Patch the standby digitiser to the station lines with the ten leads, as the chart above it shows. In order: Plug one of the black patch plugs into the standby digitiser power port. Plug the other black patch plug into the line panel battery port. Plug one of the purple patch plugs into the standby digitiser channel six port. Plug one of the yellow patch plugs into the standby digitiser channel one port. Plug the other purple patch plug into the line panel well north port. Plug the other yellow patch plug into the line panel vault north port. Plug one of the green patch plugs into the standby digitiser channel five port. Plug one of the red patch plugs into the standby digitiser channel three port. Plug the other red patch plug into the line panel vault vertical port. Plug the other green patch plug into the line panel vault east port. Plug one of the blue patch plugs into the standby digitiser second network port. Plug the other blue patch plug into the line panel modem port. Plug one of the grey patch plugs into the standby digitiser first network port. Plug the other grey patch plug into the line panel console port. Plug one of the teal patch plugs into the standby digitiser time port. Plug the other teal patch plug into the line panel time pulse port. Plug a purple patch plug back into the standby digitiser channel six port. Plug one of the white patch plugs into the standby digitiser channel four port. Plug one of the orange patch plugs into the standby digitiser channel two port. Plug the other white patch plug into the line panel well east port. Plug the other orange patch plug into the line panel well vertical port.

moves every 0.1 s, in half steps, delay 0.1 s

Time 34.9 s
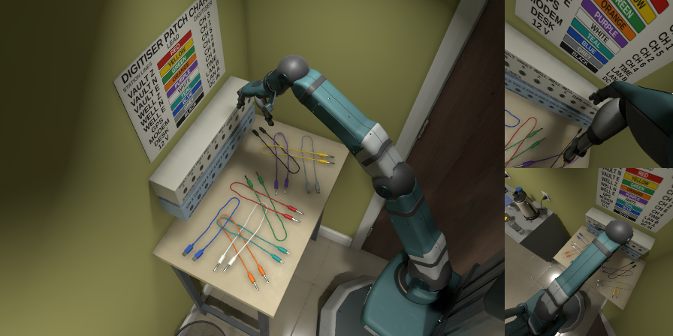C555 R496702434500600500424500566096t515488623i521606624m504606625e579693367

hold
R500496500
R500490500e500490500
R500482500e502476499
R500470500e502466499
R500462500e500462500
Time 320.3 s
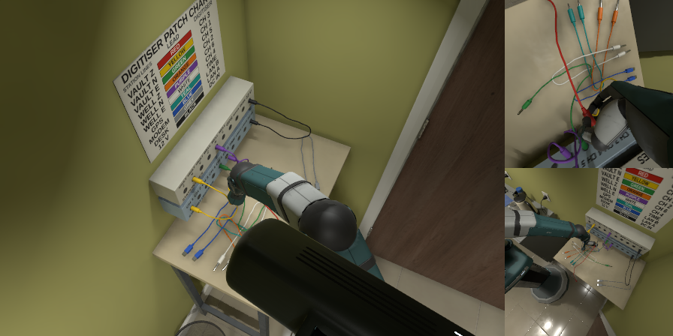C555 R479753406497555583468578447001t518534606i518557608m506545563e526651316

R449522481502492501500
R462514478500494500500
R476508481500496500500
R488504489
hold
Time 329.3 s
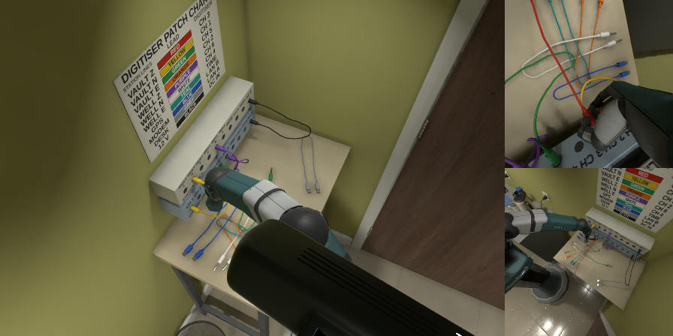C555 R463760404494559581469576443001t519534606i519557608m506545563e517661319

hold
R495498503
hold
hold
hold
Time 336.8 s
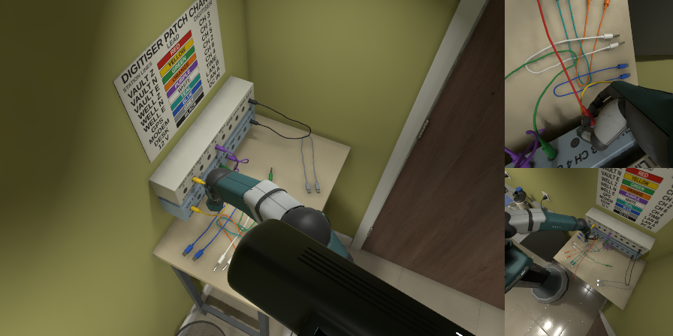C555 R462759404490556582473578443001t519534606i519557608m506545563e518659318

hold
hold
hold
R497498503
hold
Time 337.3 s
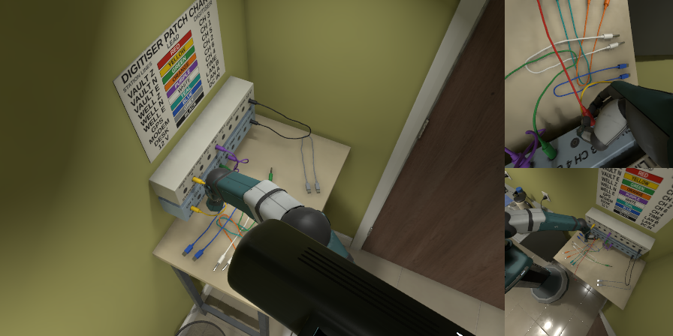C555 R462759404490556582473578443001t520534606i519557608m506545563e518659318

R501498502
R509498498500502500500
R510502494498504499500
R503506495492508498500
R495508497490508497500
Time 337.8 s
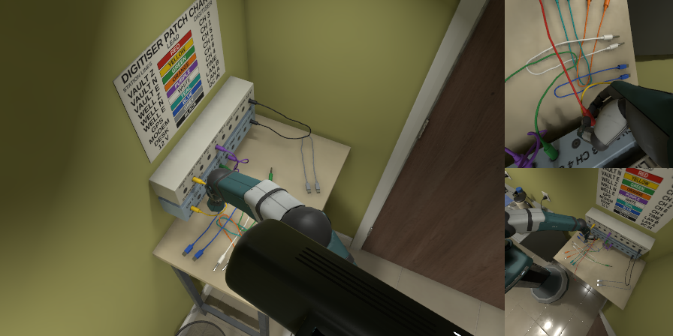C555 R463759403491556582472578443001t519534606i519557608m506545563e518658317

R489504501
R491500504
R493498504
R491498504
hold
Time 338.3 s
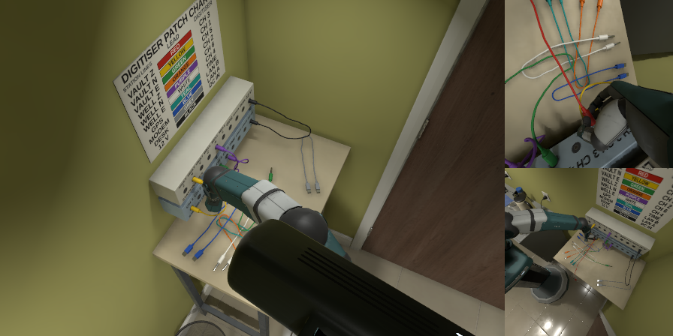C555 R462760403494560580471575441001t519534606i519557608m506545563e517661319

R493498504
R493498504502498501500
hold
hold
R493496504
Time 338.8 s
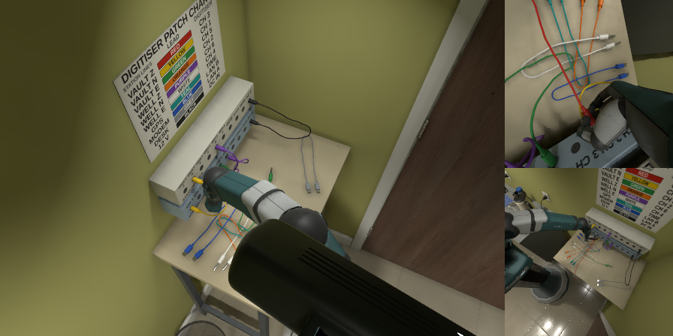C555 R462760403494560580472576441001t520534606i519557607m506545563e517662319

R493496504500500500500
hold
hold
hold
hold
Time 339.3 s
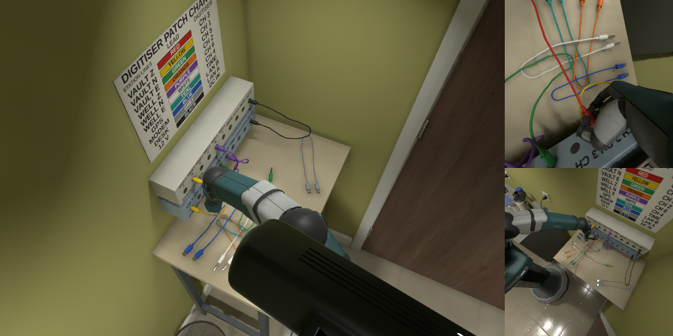C555 R462760403494560580472575441001t520534606i519557607m506545563e517662319

R494496507
hold
hold
hold
hold
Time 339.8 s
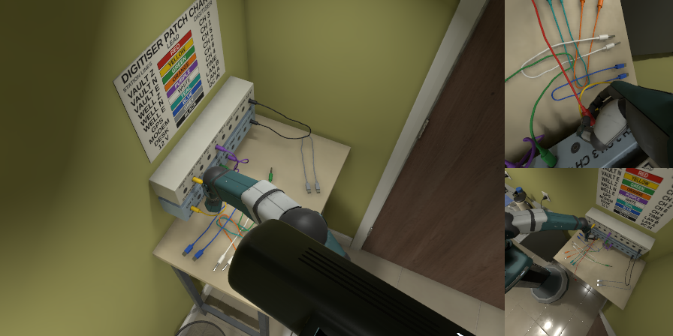C555 R462760403494560580472575441001t520534606i519557607m506545563e517662319

R502498501
R509498498500502500500
R512498503500502500500
R512500511
R503500511
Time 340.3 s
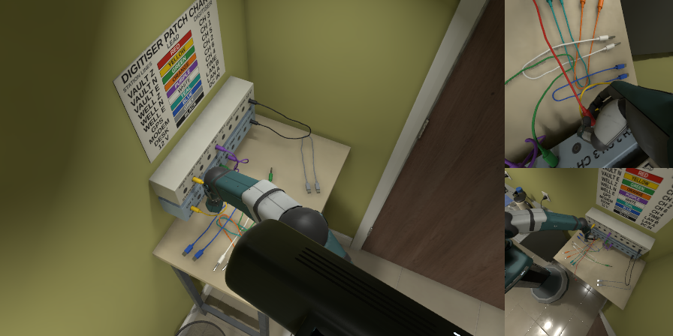C555 R463760403494560580471576441001t519534606i519557608m506545563e517660318

R494500507
R491500504
R493498504
R493498504
R493498504
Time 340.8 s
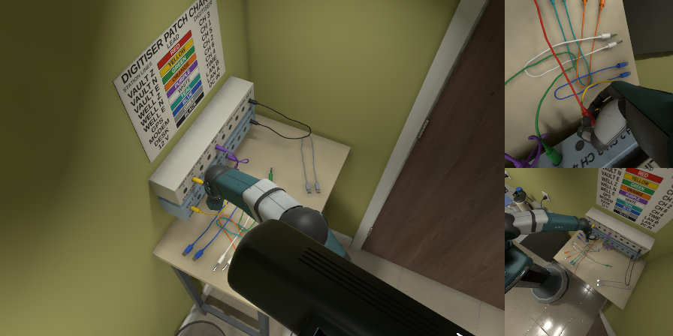C555 R463760405494560580471576441001t519534606i519557608m506545563e517662319

R493496504502498501500
R493496504
hold
R493498504500500500500
hold
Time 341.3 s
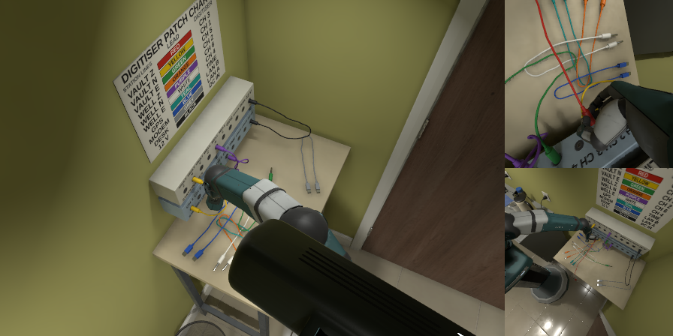C555 R463760405494560580472576441001t520534605i519557607m506545563e517662319

hold
hold
hold
hold
hold
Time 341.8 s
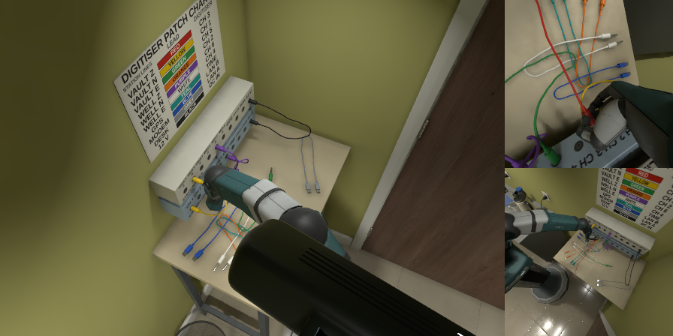C555 R463760405494560580472576441001t520534605i519557607m506545563e517662319

R496496507
hold
R501496504
R506496500500502500500
R507504496
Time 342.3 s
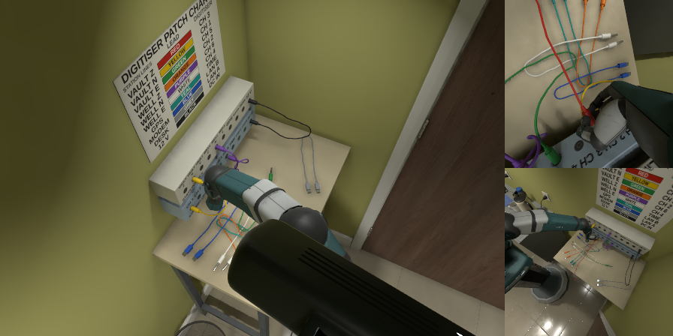C555 R463760405494560580472576441001t520534605i519557607m506545563e517662319

R504514493
R499514496
R494506500
R491500502
R491498504
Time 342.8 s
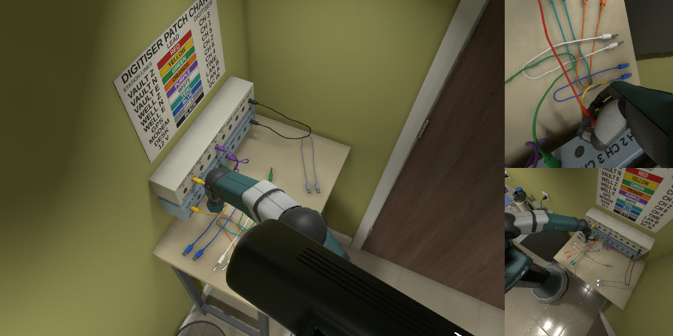C555 R463762404494560580471576441001t519534606i519557608m506545563e517662319

R492498506
hold
hold
R493496504500498500500
hold
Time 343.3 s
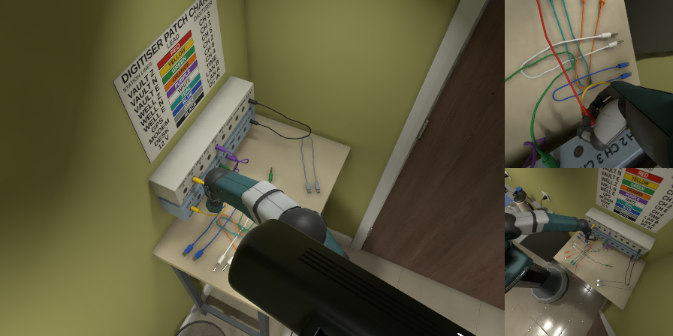C555 R462762404494560580471576441001t520534606i519557607m506545563e517663319

hold
hold
hold
hold
hold
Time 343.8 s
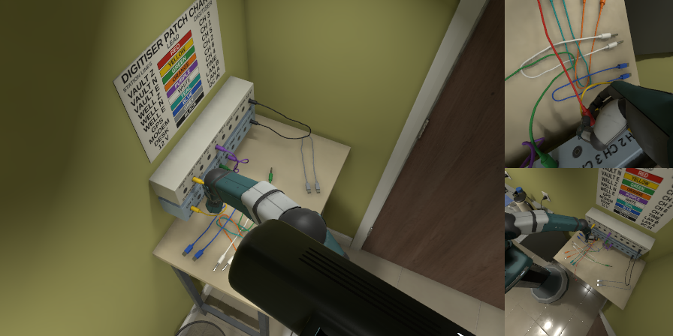C555 R462762404493560580472576441001t520534606i519557607m506545563e516663319

hold
R503498503500502500500
R510496501
R510490501
R508482500
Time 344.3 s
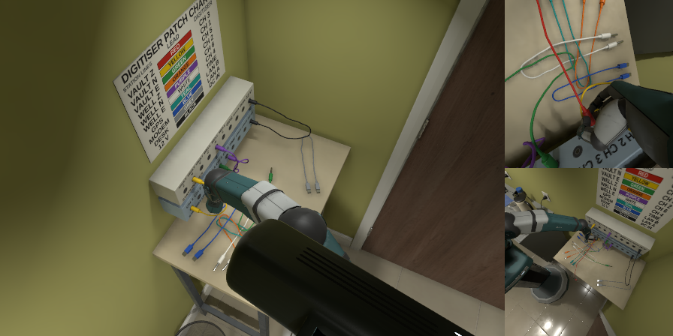C555 R463762403494559580471576442001t519534606i519557608m506545563e517662319

R504478501
R499478502
R495486503
R493494502
R493500504
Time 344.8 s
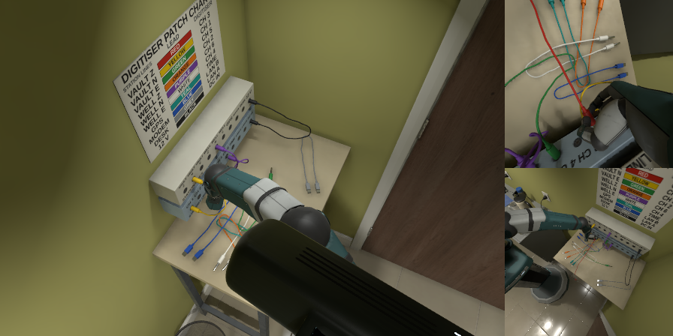C555 R463757404494560580471576441001t519534606i518557608m506545563e518660318

R493500504
R493498504
hold
R491498502
hold
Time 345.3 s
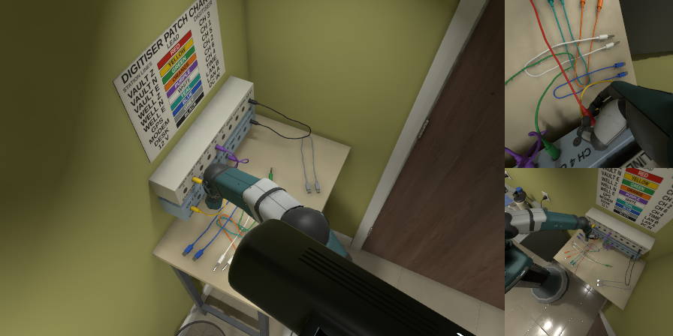C555 R463758404494560580471576441001t520534606i519557607m506545563e517661319

hold
hold
hold
hold
hold
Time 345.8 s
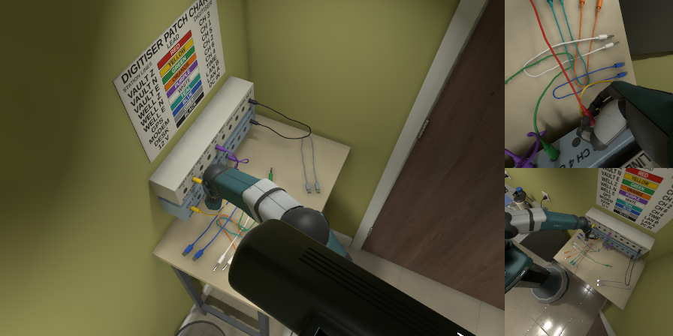C555 R462758404494560580471576441001t520534605i519557607m506545563e517661318

hold
hold
hold
R511496499
R525496492500502500500
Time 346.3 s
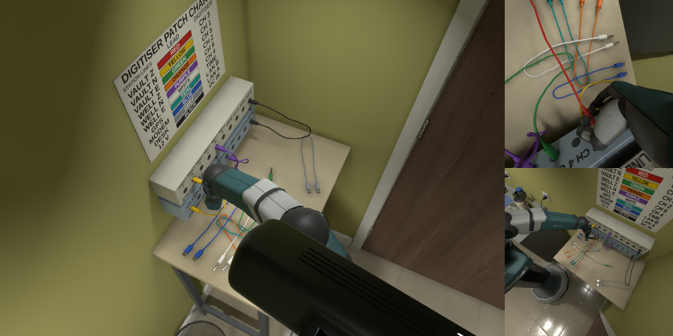C555 R462758404494560580471576441001t520534606i519557607m506545563e517661318

R521500491
R509500496
hold
R500500500
hold
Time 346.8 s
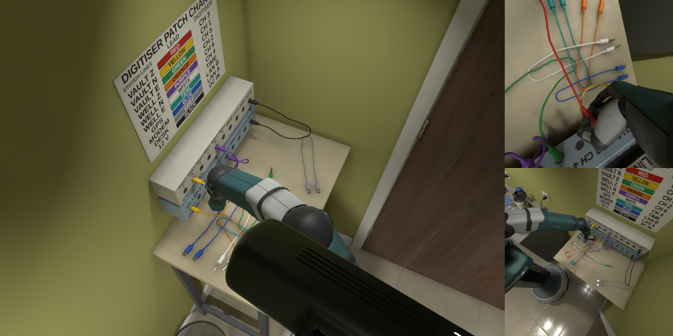C555 R465757403495560580471576442001t519534606i519557608m506545563e519658317

hold
hold
hold
hold
hold
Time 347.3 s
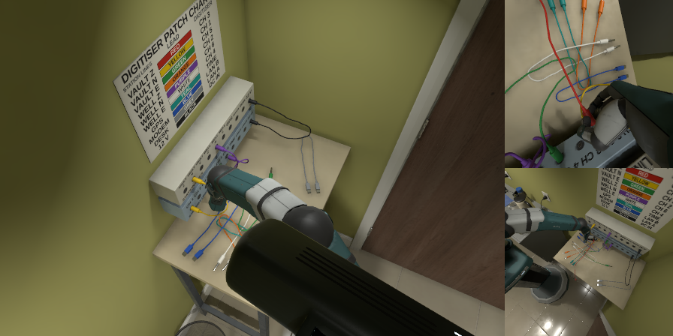C555 R466757402495560580471576442001t519534606i519557608m506545563e519658317

hold
hold
hold
hold
hold
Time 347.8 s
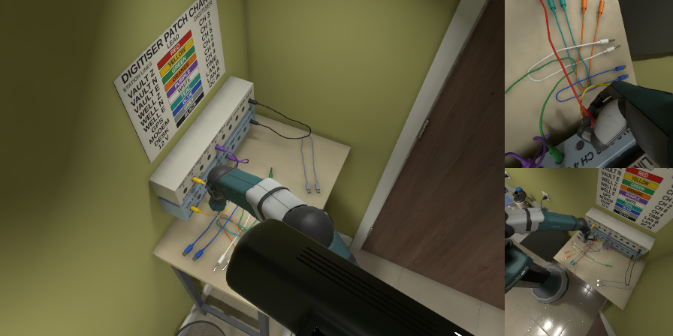C555 R466757402495560580471576442001t519534606i519557608m506545563e519658317

R495508503
R490516506
R488512505
R491504504502498501500
R493498504
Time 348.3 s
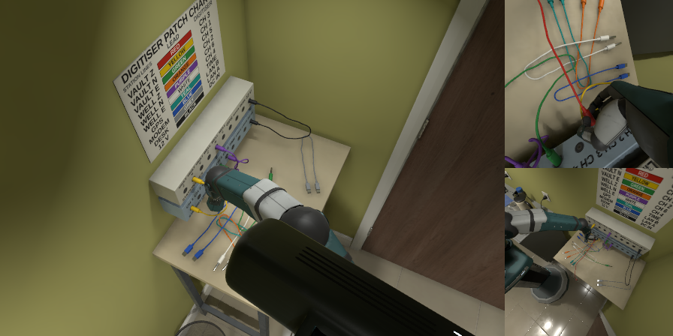C555 R463760404495560580471576441001t519534606i519557608m506545563e518660318

R493500504
hold
hold
R498498501
hold
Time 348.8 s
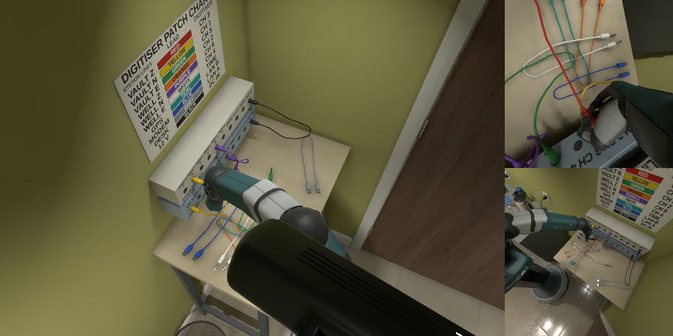C555 R463760404494559580471576442001t519534606i519557608m506545563e517661319

R496498501
hold
hold
hold
hold
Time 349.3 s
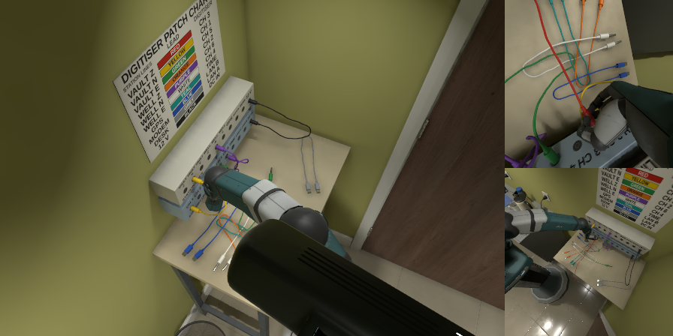C555 R463760404494559580471576442001t520534606i519557607m506545563e517661319

hold
hold
hold
R499498504
hold
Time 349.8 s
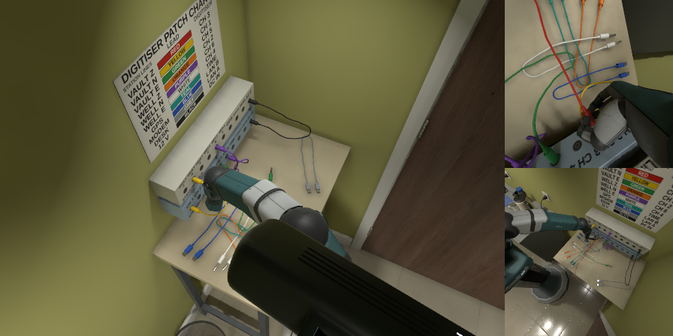C555 R462760404494559580471576442001t520534606i519557607m506545563e517661319

hold
R504500499
R512500495500502500500
R511506497
R504508501502500501500
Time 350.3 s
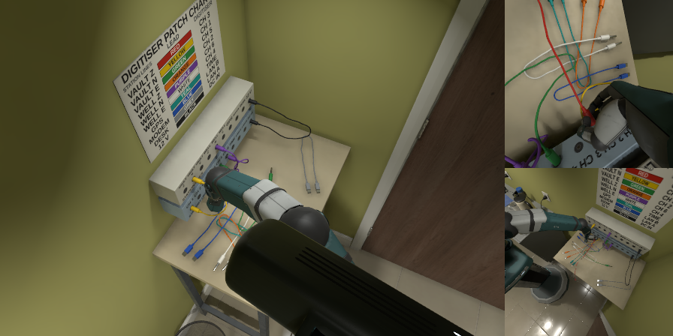C555 R464760403494559580470576442001t519534606i519557608m506545563e518660318

R497506503
R493502504500498500500
R491500504
R491500504
R495500503
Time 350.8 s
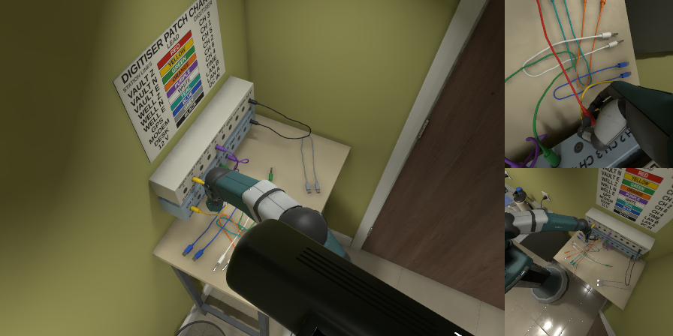C555 R463761404494559581471576442001t519534606i519557608m506545563e517662319

hold
hold
hold
R499500502
hold
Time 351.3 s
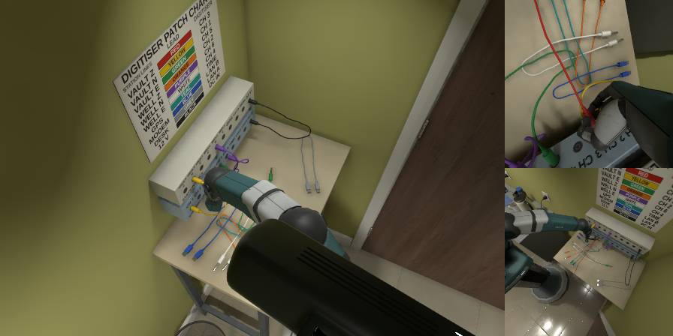C555 R462761405493559581471576442001t519534606i518557608m506545563e517662319

hold
hold
hold
hold
hold
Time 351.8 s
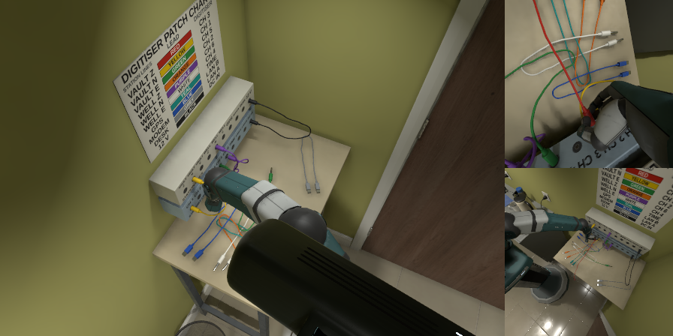C555 R462761404493558581470576442001t519534606i519557608m506545563e517662319

R503498503
hold
hold
R501498502506490500500
R501498502516482502500
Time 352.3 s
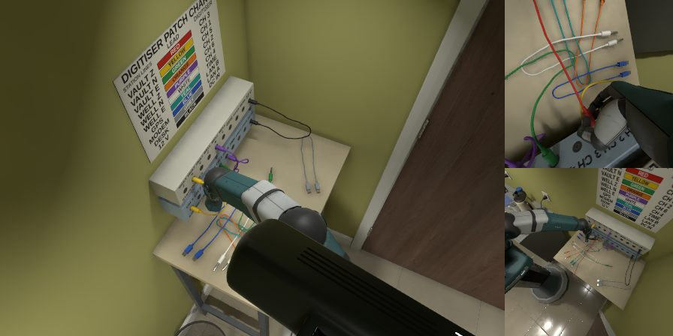C555 R462761405492558581471577443001t519534606i518557608m506545563e517662319

R499498502520480503500
R498496501520478501500
R498494501520478501500t500517491
R496494501520480501500
R489494503514488502500
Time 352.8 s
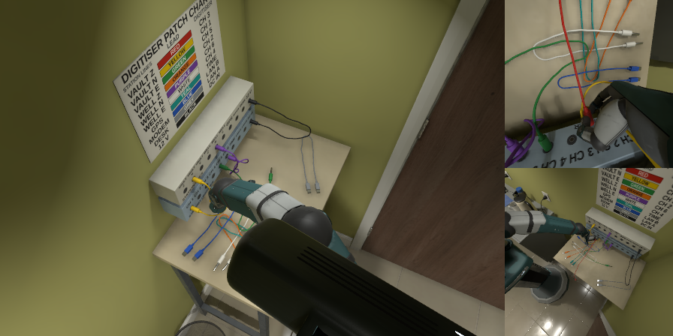C555 R461760405475542587480586453001t520534606i518557608m506545563e518658317

R482492508506494500500
R473490509502496501500
R468490512
R467492514502498501500
R474496512
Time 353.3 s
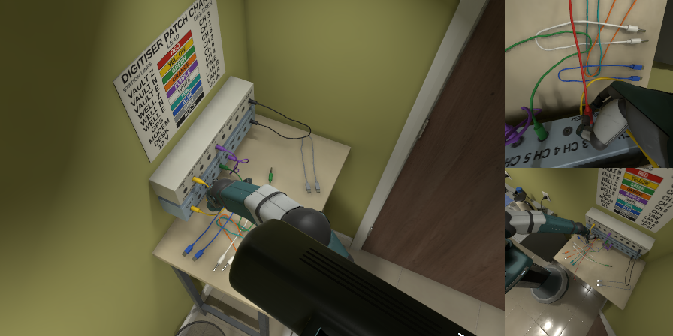C555 R458759407471539587482588455001t521535605i518557608m506545563e518659317

R479496511
hold
R488496505
hold
hold
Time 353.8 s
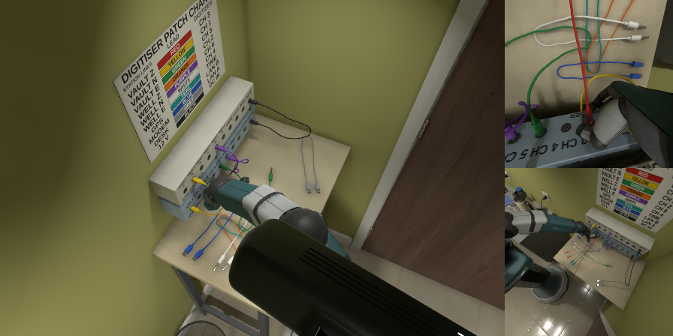C555 R455759407471539587483588455001t521535605i518557608m506545563e517661318

R493496504
hold
hold
hold
hold
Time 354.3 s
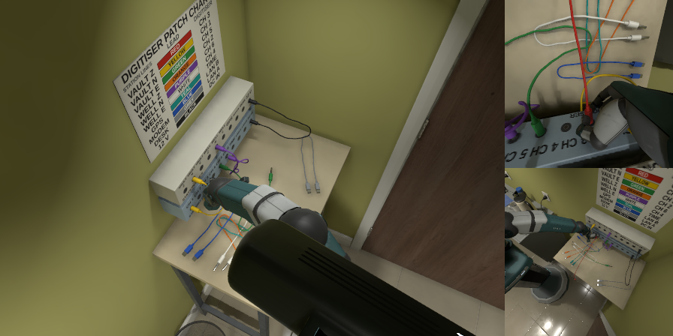C555 R455759408471539587483588455001t521535605i518557608m506545563e517661318

hold
hold
hold
hold
R498498501t499515492i504483489
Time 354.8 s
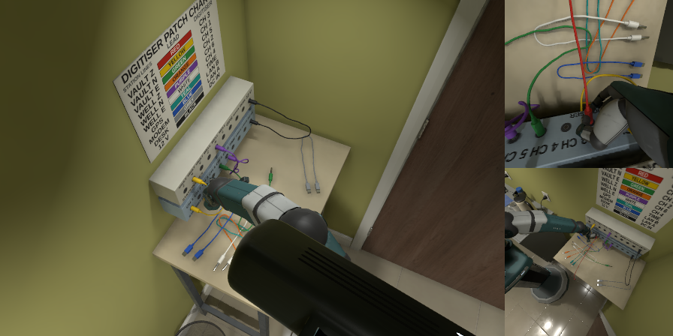C555 R455759408471539587483588455001t521535605i518557608m506545563e517661318

R504500499t498511495i502489493m500500503
R507500498t497502500i500499498m500499506
R507500496t497496502i499505499m500497509
R513500491500502500500t498495502i500506499m500500504
R520500489t498496502i499505500m500499504
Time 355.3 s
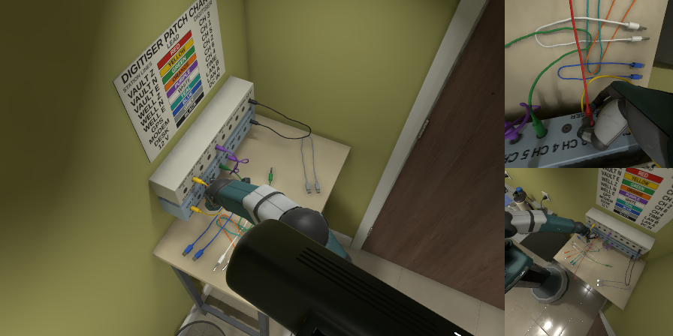C555 R457759407471539587483588455004t518532607i518560607m506542570e517660318

R522498487500502500500t499498499m500500502
R521498489t500500499i500500501m500500504
R514498493i500499500
hold
Rt500501500m500501501
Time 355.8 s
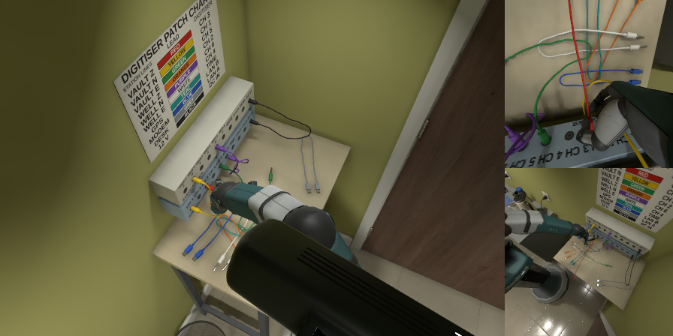C555 R461759404472539588482588456008t517530606i518563608m506543574e519656316

hold
Rt500505500i501495500
hold
Ri500495500
Ri500495500
Rt500501500i500495500
Rt500502500i501495500
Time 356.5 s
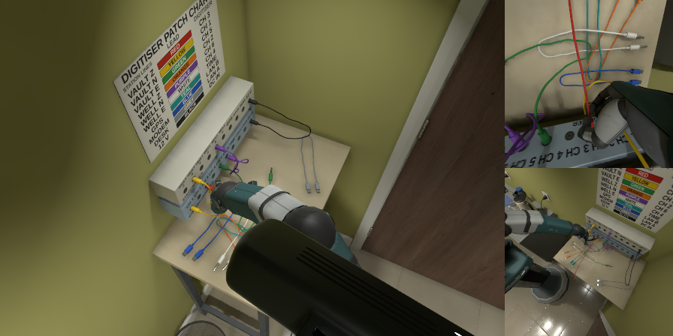C555 R461759404472539588482588456001t517535607i518558608m506544574e519656316

Rt500502500i501495500
Rt500503500i501495499
Rt500499499i500499499
Rt501506497i501493496m500500498
R499500502t501512493i502488492m500500497
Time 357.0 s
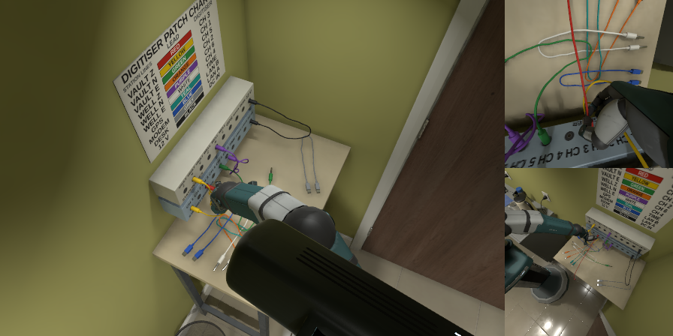C555 R461759404472539588482588456000t518536607i519553609m506544574e519656316

R493500504t502516491i503485490m500500497
R486498507m500500497
R480498511t502516490i503485489m500500497
R476498512500498500500i503485490m500500497
R477498510t501515492m500500497
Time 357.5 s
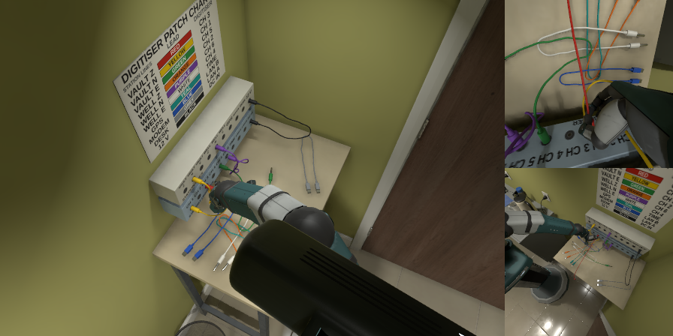C555 R460759405472540587482587455000t519539604i520551606m506544569e519658317

R479496509m500500497
R479496509
Rm500500497
hold
R481496510t501515493i503486492m500500498
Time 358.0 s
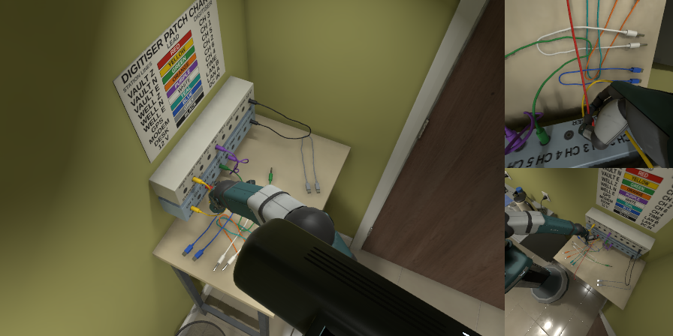C555 R460759405472539587482587455000t519538604i520551606m507544565e518658317

R493498504t500510496i501492496m500500501
R502498501502500501500t499499501i499505500m500498504
R502500501t498492502i498513501m500500506
R501500502t498492502i497515501m500500506
R507498496t498491502i498511501m500501506
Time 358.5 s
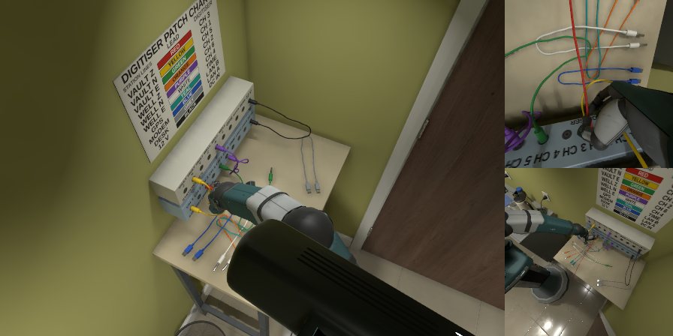C555 R459759404471538588482588456002t518534606i519559607m507543569e519657316

R516492486i499504501
R522486471t500498500
R527484459
R527482453t500501499
R524482455
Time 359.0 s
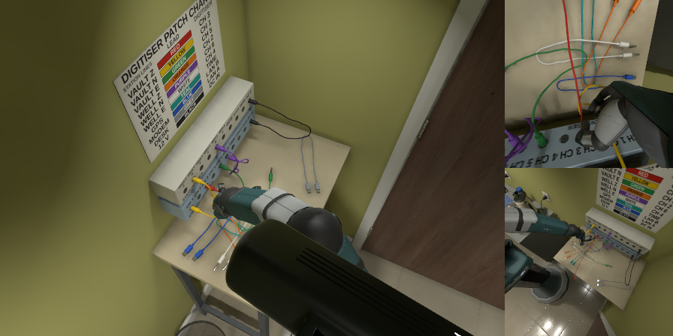C555 R465756397471538588482588456012t518528607i517566608m507543574e521651313

R514490471500498500500
hold
hold
hold
hold
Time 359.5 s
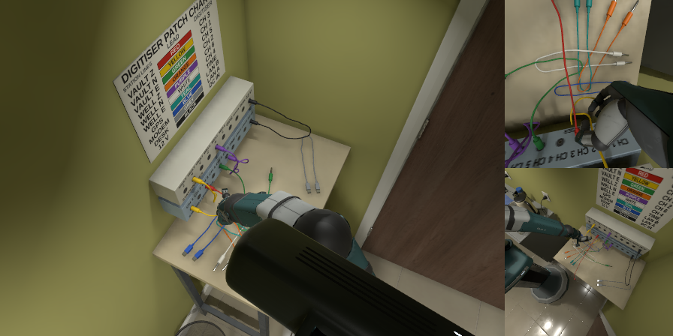C555 R467754392470538587482588456012t517528606i517566608m507543574e524646309

hold
hold
hold
hold
hold
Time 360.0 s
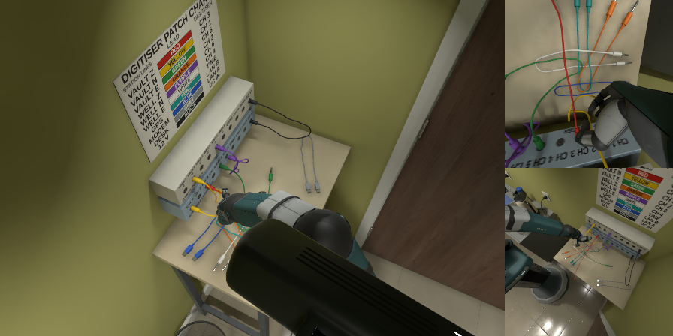C555 R467754392471538587482588455012t517528606i517566608m507543574e524646309

hold
hold
R504498499498502501500t500499500i500501500
R515494498494516507500t499493500i499506500
R531490493488532513500
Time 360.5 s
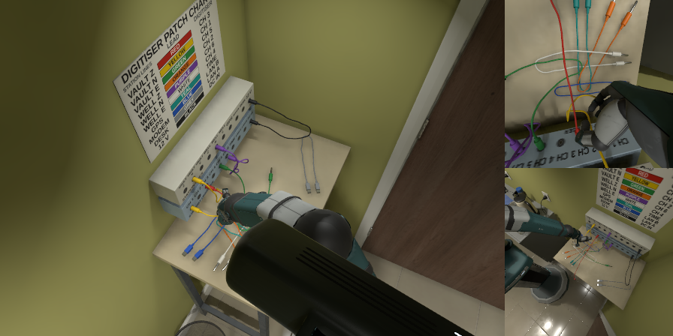C555 R468754392472539588481587455012t517528606i517566608m507543574e524646309

R551482488479552524500
R568478487472572530500
R578476485469582533500
R578478485470586536500
R578480485472590538500
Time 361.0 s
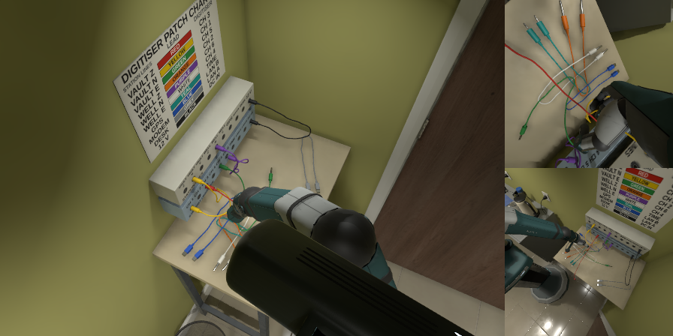C555 R486750389513557581434566464021t517521606i517572608m507544574e531639305

R580484486473592539500
R579490483477590540500
R577496481479590540500
R576502478481592543500
R576508478483594543500
